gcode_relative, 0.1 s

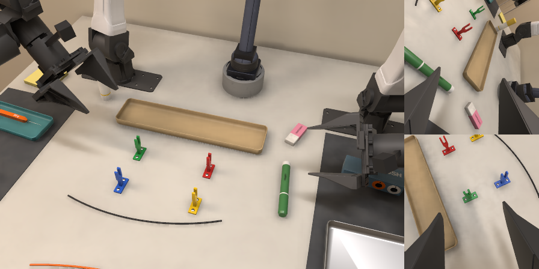R 283 -213 140, 17 66 -73, 97 -26 -1, 75. L 268 187 108, -4 -93 -37, -72 -23 66, 75. Camera 742 140 604, -66 -22 -72, -31 95 -1

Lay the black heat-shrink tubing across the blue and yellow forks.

T1 G91 G1 X8.7 Y6.7 Z-3.1 A-3.0 B-4.1 C8.9 S75.0
